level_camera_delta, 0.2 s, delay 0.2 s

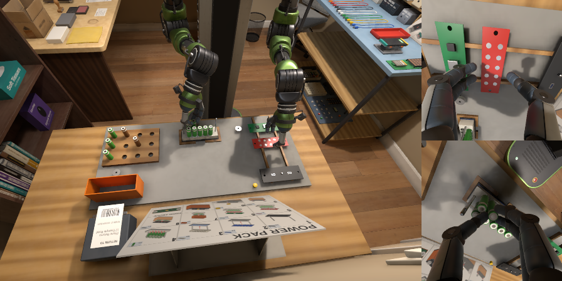R -49 587 473, 3 100 -2, 62 0 78, 9, tips 0 -14 145, 12 12 147, -12 13 146. L 272 626 430, -1 100 2, 12 2 -99, 52, tips 0 35 146, 12 -34 147, -12 -34 147. Base. Camera 688, 3 84 55, 100 -3 0

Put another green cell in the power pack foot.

R500500498504500500491t500502500i500496499m500498500 L500500500500500500499t500501500i500499500m500499500 B500500500
